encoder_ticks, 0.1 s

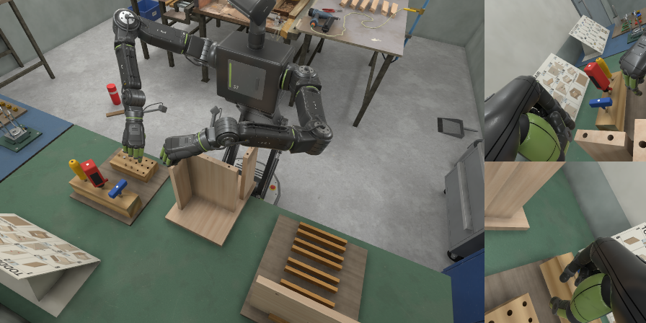R joints -49 128 29 111 67 -17 33, 523 -249 963, 22 -7 -97, 77 63 13, 13, tips 15 25 125, 15 63 126, 6 44 75, -10 40 66, -21 39 60. L joints 91 26 -75 82 96 -46 -3, 578 -41 1119, 14 -36 -92, -50 78 -38, 0, tips 21 -44 81, 18 -47 124, 6 -43 74, -9 -40 66, -22 -39 60. Torso joints 417. Base. Camera 990 355 1778, -60 -23 -77, -42 91 6
1486,3505,2380,3310,2806,1853,2418,13,15,25,125,15,63,126,6,44,75,-10,40,66,-21,39,60,3081,2348,1190,2983,3136,1529,2013,0,21,-44,81,18,-47,124,6,-43,74,-9,-40,66,-22,-39,60,417,0,0,2048

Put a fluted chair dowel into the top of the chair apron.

1470,3520,2307,3251,2942,1924,2211,8,15,30,124,16,60,125,6,44,74,-10,41,65,-21,40,59,3080,2348,1190,2983,3135,1529,2013,0,21,-44,81,18,-48,125,7,-44,74,-9,-40,66,-22,-39,60,418,0,0,2048
